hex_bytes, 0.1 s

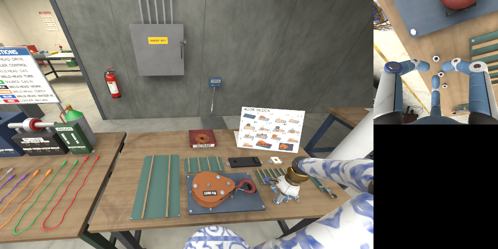R 460 699 331, 0 100 0, 69 0 73, 27, tips 0 -22 133, 18 10 133, -18 11 133. Base. Camera 744, 0 60 80, 100 0 0

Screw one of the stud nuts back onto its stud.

8007FF85880080081ECFB800800800800800800800800800800800800
